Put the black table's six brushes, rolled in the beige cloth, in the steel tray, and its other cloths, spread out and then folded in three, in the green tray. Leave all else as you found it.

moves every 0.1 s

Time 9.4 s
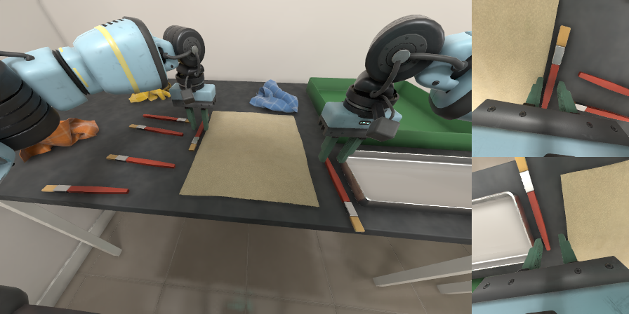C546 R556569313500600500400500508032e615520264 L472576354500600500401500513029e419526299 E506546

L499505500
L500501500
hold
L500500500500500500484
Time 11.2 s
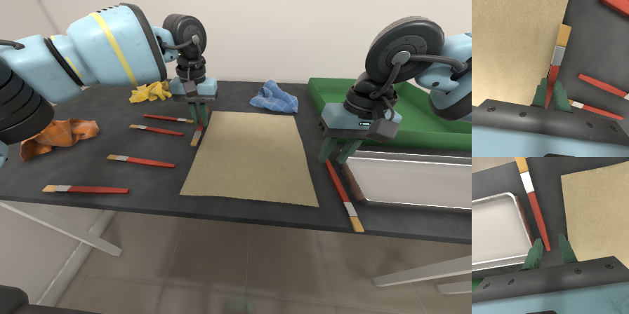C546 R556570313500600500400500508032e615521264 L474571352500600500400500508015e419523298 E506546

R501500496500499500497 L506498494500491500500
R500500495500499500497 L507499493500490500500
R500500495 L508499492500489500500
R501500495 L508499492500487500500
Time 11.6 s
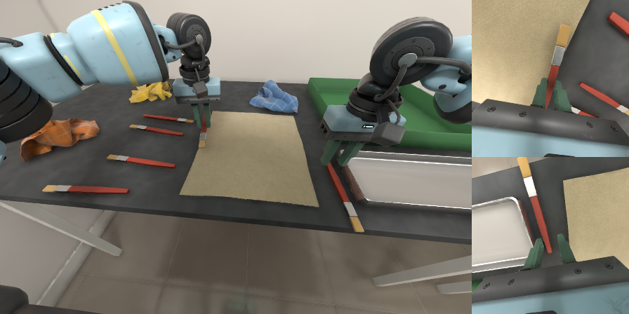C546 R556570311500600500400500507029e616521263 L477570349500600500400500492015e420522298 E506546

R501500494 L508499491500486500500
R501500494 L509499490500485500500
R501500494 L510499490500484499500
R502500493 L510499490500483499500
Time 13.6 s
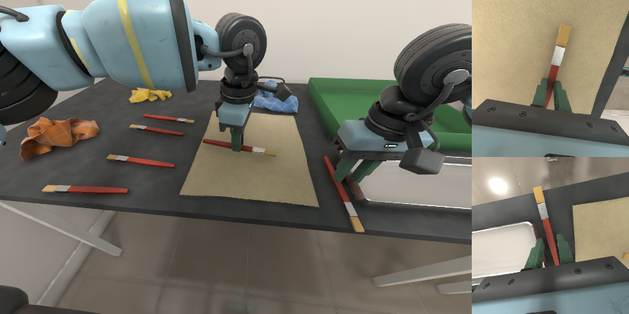C546 R558570299500600500400500506026e622522257 L502569324500600500474500403015e430513297 E506546

R500505500e502499498 L517506485500489500500
R500507501 L516508487500491500500
R500510500 L513510490500493500500
R500511500 L508512494500496499500
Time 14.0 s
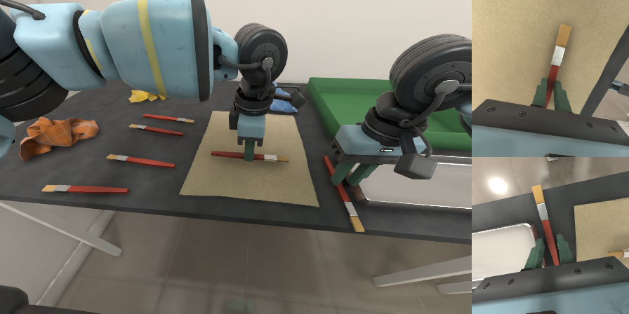C546 R558573299500600500400500506026e622522257 L508572318500600500489500401015e434512297 E506546

R500510500 L502512498
R500509500 L500509500
R500507500 L500507500
L500504500
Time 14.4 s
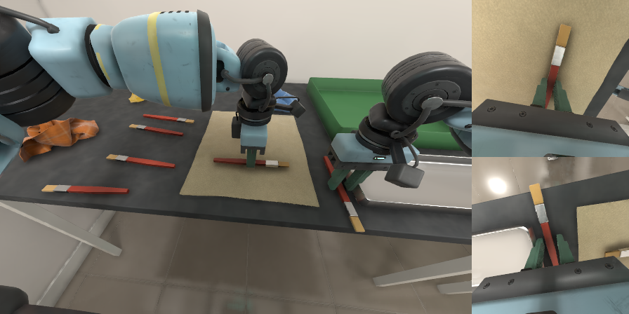C546 R558577299500600500400500506026e622524257 L509576318500600500490500401015e435515298 E506546

R500501500
R500500500500500500486 L500500500500500500511
L500500500
hold
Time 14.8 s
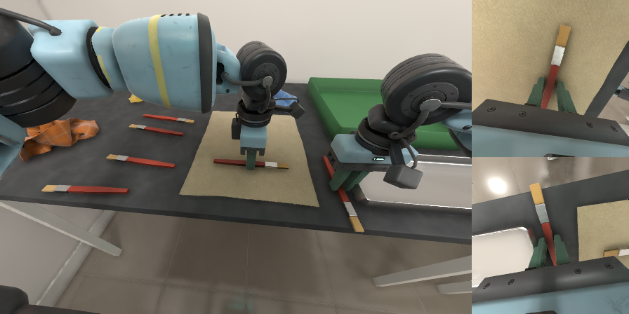C546 R558577299500600500400500506015e622524257 L509577318500600500490500401026e435515298 E506546

hold
hold
hold
R500494500 L500494500
R500487500 L499488500
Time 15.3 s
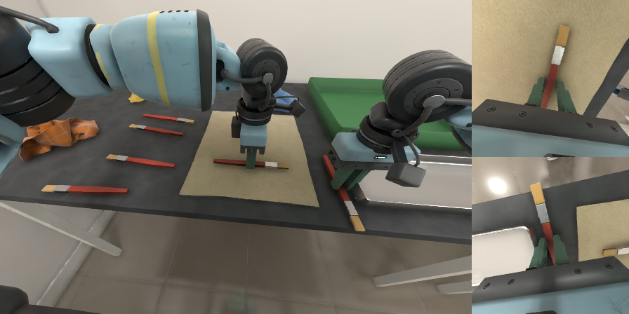C546 R558576299500600500400500506014e622524257 L509575318500600500490500401026e435514297 E506546

R499483500 L498485500
R498483500 L497485501
R496487501500502500500 L493488504
R495492502500504500500 L487493507
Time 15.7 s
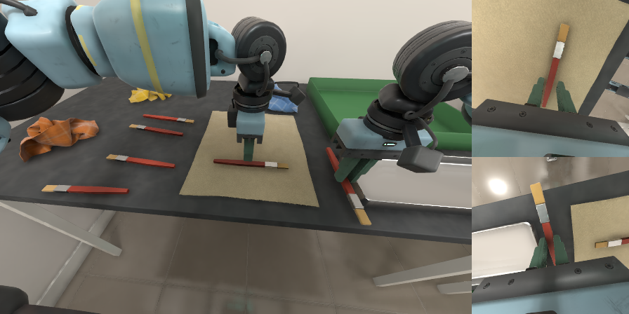C546 R557569300500600500400500508015e621521258 L506569319500600500490500401026e433512297 E506546

R493495504500507500500 L479496512500501500500
R491495505500510500500e492493506 L473496517
R489496506500513500500e490491507 L467497522500502501500
R487496507500515500500 L464497524
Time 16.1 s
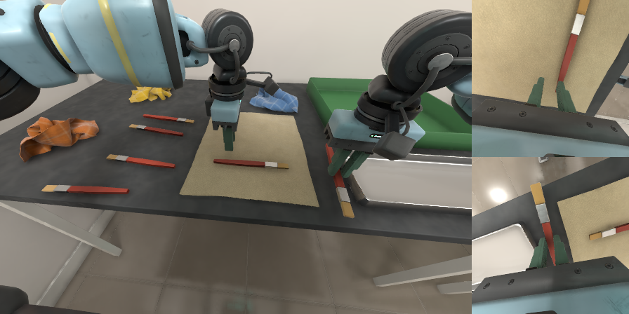C546 R553567302500600500403500525015e618518260 L494568327500600500487500401026e425513296 E506546

R486497508500516500500 L463498525500501500500e478501497
R486498508500516500500 L463498526500502500500
R486499507501515500500 L465498525500502500500
R486499507501515500500 L469499523
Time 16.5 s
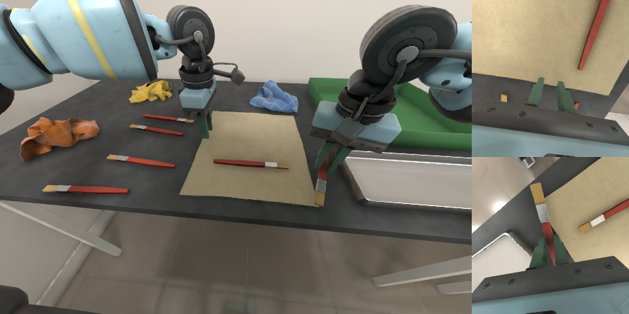C546 R546567306500600500412500547015e613516265 L478567338500600500485500401026e415514295 E506546

R485499508500515500500 L473500521500501500500
R484500508500515500500 L476500519500502500500
R484501508500516500500 L477500519
R483501508500516501500 L477500519501502501503
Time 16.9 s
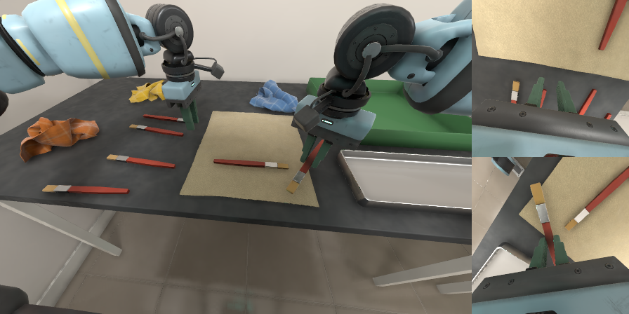C546 R539567309500600500426500567015e606515269 L468567347500600500483500401026e411516295 E506546

R481501509500516501500 L477501520
R480501509500517500500e481493509 L478501520500502500500
R480501509500518500500 L478501520
R480500510501518500500 L479500519500501500500
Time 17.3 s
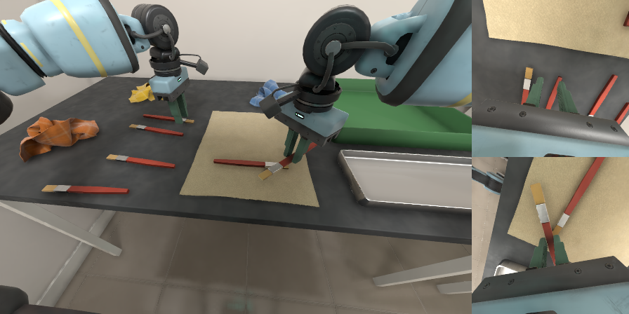C546 R531567313500600500446500584015e598513273 L458567356500600499480500402029e411518295 E506546

R480501509501517500500 L480500518501502501500
R480501509500517500500 L481501518
R480501509500516500500 L482501517500501500500
R481501508500516500500 L484501516500501500503
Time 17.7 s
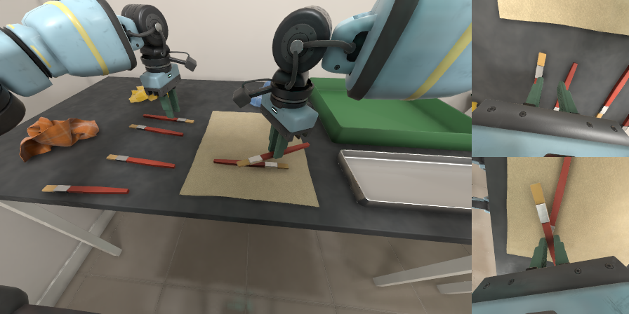C546 R522568317500600500469500595015e589512277 L450567363500600500478500402029e413520296 E506546

R483502507500515500500 L485501514500501500500
R484502507501514500500 L487501512500501500500
R486502506501513500500 L489501511
R488502505500511500500 L490501509
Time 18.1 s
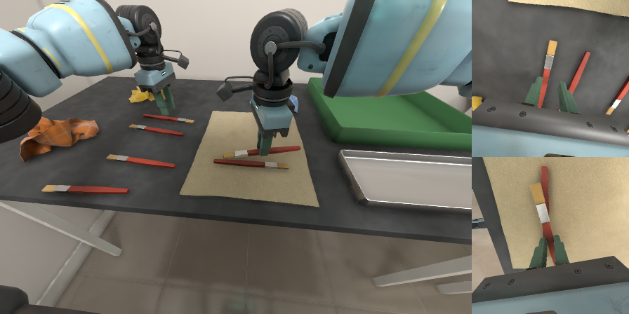C546 R515568320500600500490500599015e582511280 L444568369500600500477500403032e416522297 E506546

R489503504500510500500 L491502507
R490503504500510500500 L492504506
R491504503500510501500e490498502 L493505506
R491505503500509501500 L494505505
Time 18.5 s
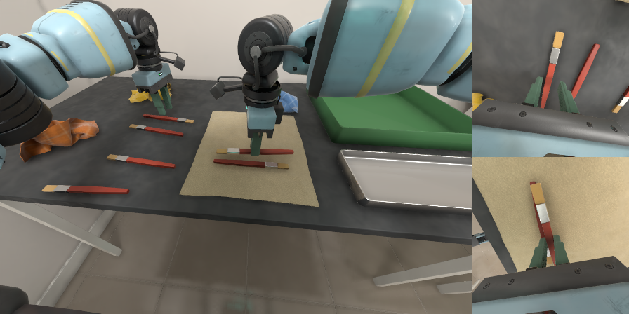C546 R511570322500600500505500600015e577511281 L441570372500600500477500403032e418523298 E506546

R494505502501506500500 L496504504
R496506501500504500500 L497503503
R498507501500502500500
R499509501
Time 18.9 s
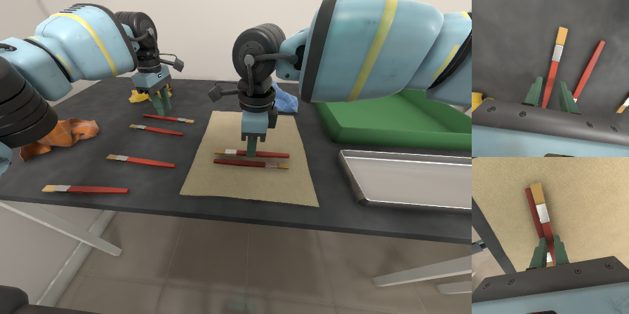C546 R509573322500600500510500599015e575512282 L440571373500600500477500403032e420524299 E506546

R500508500
R500507500500500500511
hold
hold
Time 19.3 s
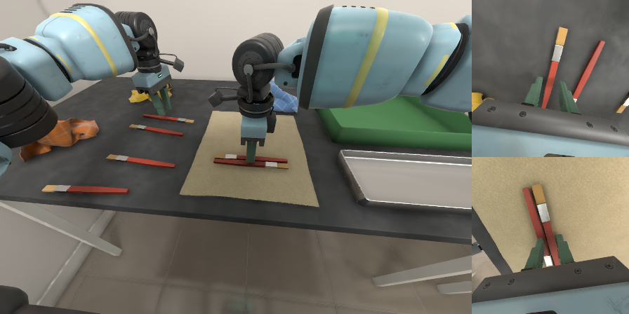C546 R509575322500600500510500599026e575514282 L440571373500600500477500403032e420524299 E506546

hold
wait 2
R501495500 L499502500
R501490500 L499505499
R502485499 L498508499
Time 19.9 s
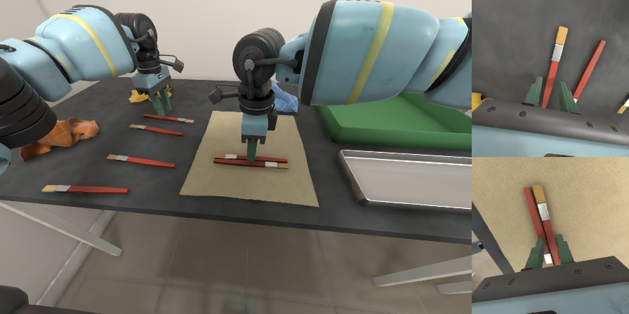C546 R509573322500600500510500599026e575513282 L440572372500600500477500403032e419525299 E506546

R503482499 L498510499
R510482498 L499510499
R518483496 L500509500
R525485494 L501508500
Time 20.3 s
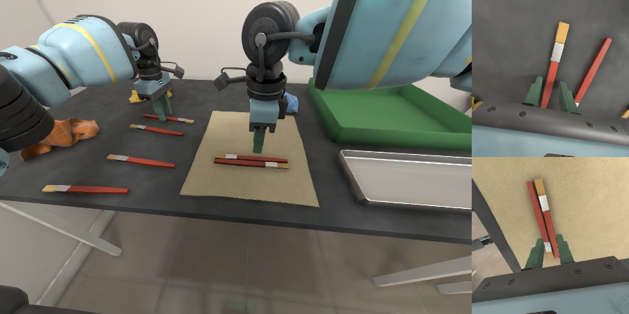C546 R514566321500600500510500599026e579509280 L439576372500600500477500403032e417527299 E506546

R529486493 L501506500500501500490
R532489492e528493487
R533492491e528494486 L500501500500500500486
R529494492 L500500500
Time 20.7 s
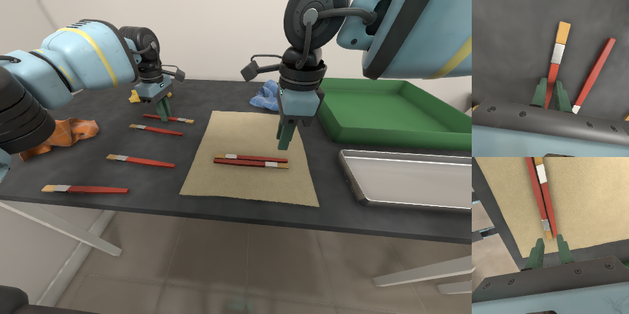C546 R528560318500600500510500599026e591506274 L439577372500600500476500403015e416527299 E506546

R522496494
R512498497
hold
hold
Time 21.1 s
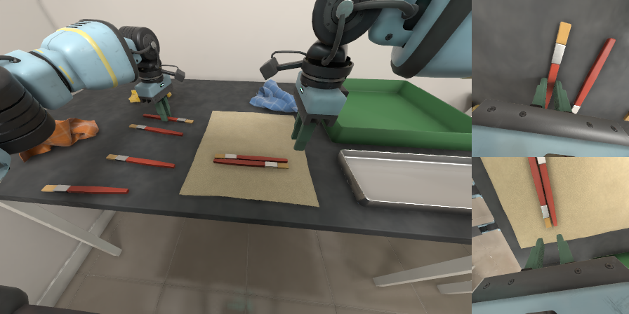C546 R534559316500600500510500599026e597506271 L439577372500600500477500403015e416527299 E506546

hold
R512498497 L501494500
R525496493e522509492 L501488499
R534494491e528511488 L503485498
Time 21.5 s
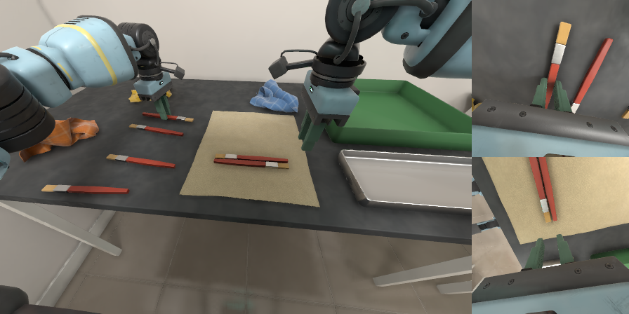C546 R539558315500600500510500599026e601508269 L439575372500600500477500403015e417526299 E506546

R535495491 L504486498
R529496493 L506490496
R522498495 L509493492500499500500
R518499496 L515496487e489491496
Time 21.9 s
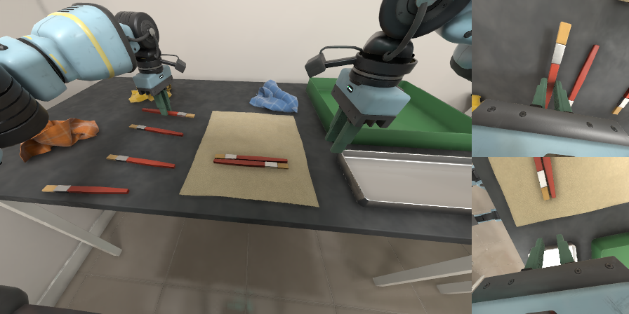C546 R552557312500600500510500599026e611511263 L442570370500600500477500403015e416523298 E506546

R517499496 L521496484500499500500
R516499496 L526496479500498500500
R515499496 L530497476500497500500
R515499497 L534498473500497500500
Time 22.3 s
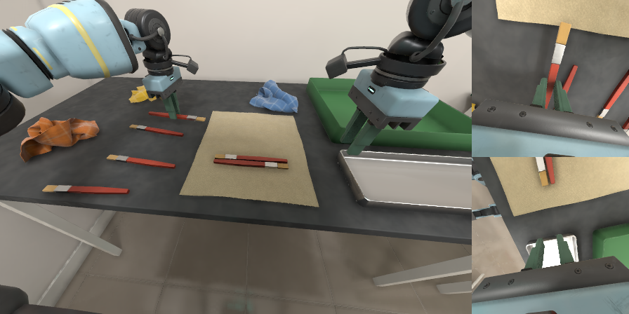C546 R559556310500600500510500599026e616512259 L453569361500600500480500402015e412520296 E506546

R514499497 L537497471500498499500
R513499497 L539497469500498499500
R512499498 L540498467499497500500e507491499
R511500498 L542498467499497500500e512490500
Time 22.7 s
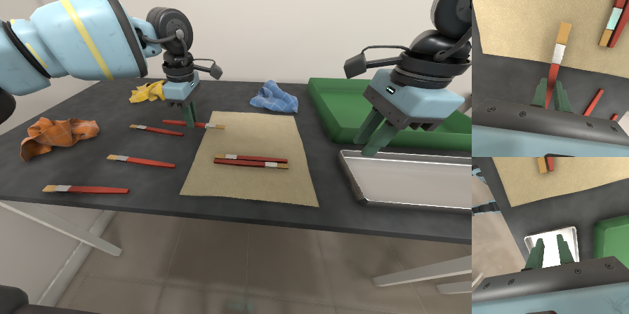C546 R565556309500600500510500599026e620513256 L470568347500600500484500401015e413517295 E506546

R510500498 L542498468500497500500e515491501
R509500498 L541499468500498500500e515494501
R508500499 L539499469499498499500e518494502
R506500499 L536499472499498499500
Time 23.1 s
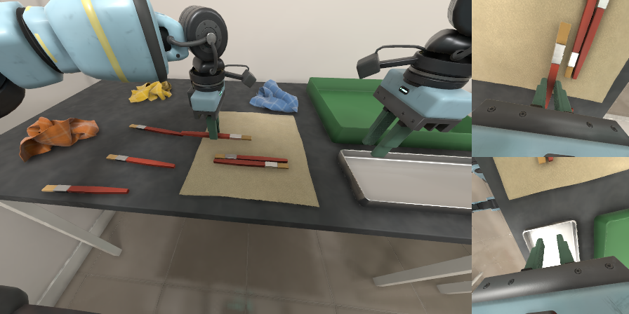C546 R569556308500600500510500599026e622514253 L488567333500600500488500401015e420513296 E506546

R505500499 L534499475500498500500
R503500499 L530500478
R502499500 L526500481
L523502484
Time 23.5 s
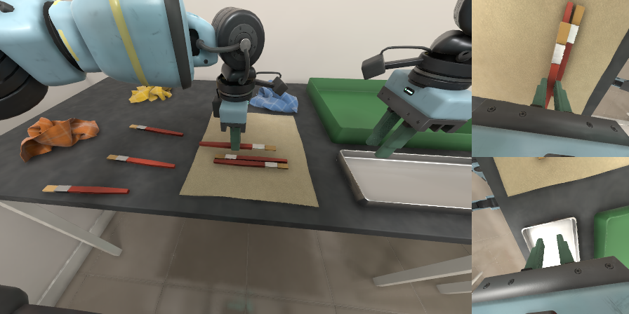C546 R570556308500600500510500599026e623514253 L501567323499600500489500401015e429512296 E506546

R500500500 L521505487
L517509490
L512510493
L506511496
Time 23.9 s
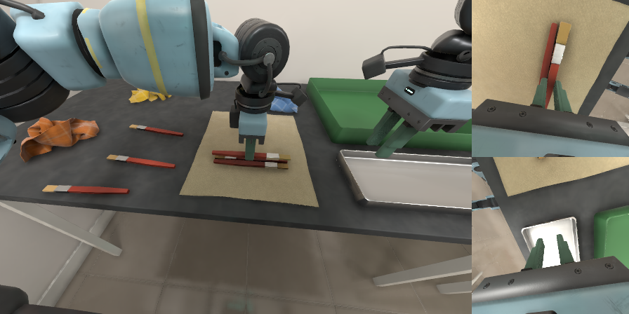C546 R570556308500600500510500599026e623514253 L508571318500600500489500401015e435513297 E506546

L502511499
L500510500e499501500
L500507500500500499511
L500503500
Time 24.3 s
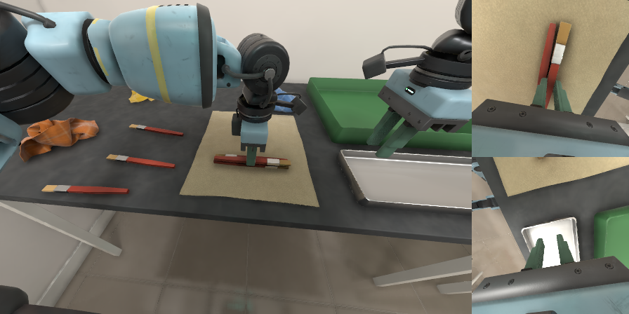C546 R570556307500600500510500599026e623514253 L509574318500600500489500401020e435514297 E506546

hold
hold
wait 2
L500495500
L499490500
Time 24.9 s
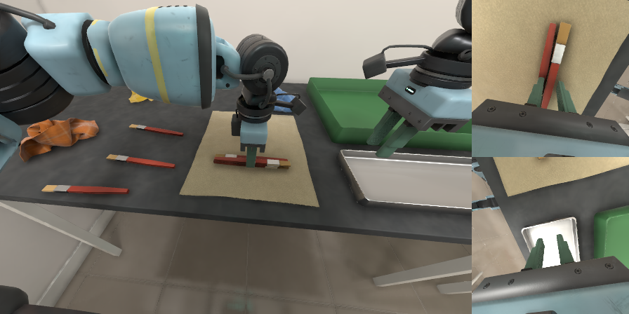C546 R570556307500600500510500599026e623514253 L509574318500600500489500401026e435513297 E506546

L499487500
L498488500
L494492500
L489496500
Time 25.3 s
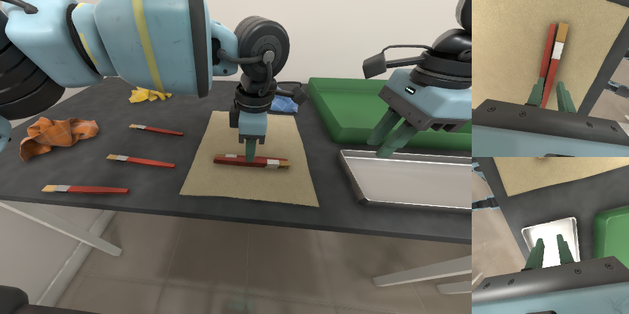C546 R570556307500600500510500599026e623514253 L507569318500600500489500401026e433511296 E506546

L481498500
L474498501500501500503
L467498501500502501500
L462499501500502501500
